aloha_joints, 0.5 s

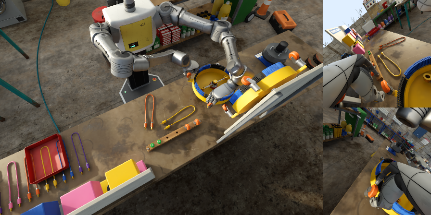R joints 105 24 -94 110 83 -32 26, 474 219 134, -1 -2 -100, 3 100 -2, 26, tips 13 19 134, 18 75 135, 7 48 69, -11 46 61. L joints 80 51 -63 68 121 -78 -59, 735 215 168, 0 -1 -100, 2 100 -1, 35, tips 13 -15 134, 16 -86 135, 7 -47 80, -11 -44 71. Torso joints 682. Base. Camera 1004 -290 1024, -39 21 -90, 47 88 0
[1.402, 0.896, -1.093, 1.187, 2.105, -1.364, -1.038, 0.34, 0.013, -0.015, 0.134, 0.016, -0.086, 0.135, 0.007, -0.047, 0.080, -0.011, -0.044, 0.071, 1.837, 0.412, -1.638, 1.917, 1.457, -0.560, 0.454, 0.25, 0.013, 0.019, 0.134, 0.018, 0.075, 0.135, 0.007, 0.048, 0.069, -0.011, 0.046, 0.061, 0.682, 0.000, 0.000, 0.000]

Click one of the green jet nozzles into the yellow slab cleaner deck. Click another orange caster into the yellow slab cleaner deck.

[1.405, 0.903, -1.102, 1.201, 2.108, -1.349, -1.022, 0.34, 0.013, -0.015, 0.134, 0.016, -0.086, 0.135, 0.007, -0.047, 0.080, -0.011, -0.044, 0.071, 1.886, 0.503, -1.609, 1.947, 1.558, -0.588, 0.425, 0.28, 0.013, 0.019, 0.134, 0.017, 0.082, 0.135, 0.007, 0.047, 0.079, -0.011, 0.044, 0.071, 0.682, 0.000, 0.000, 0.000]
